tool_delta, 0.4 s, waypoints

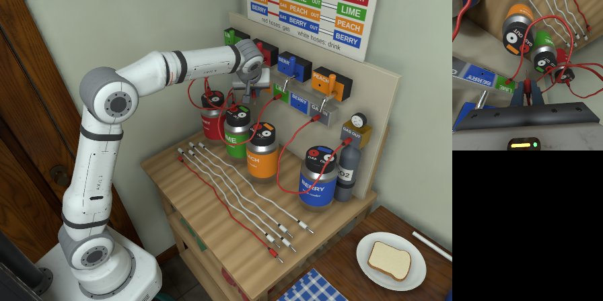R 37 590 918, 8 85 53, -99 3 11, 14. Base. Camera 966, -6 67 74, 100 9 0

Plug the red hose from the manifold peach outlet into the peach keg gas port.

R533499569500497503486 B500500500
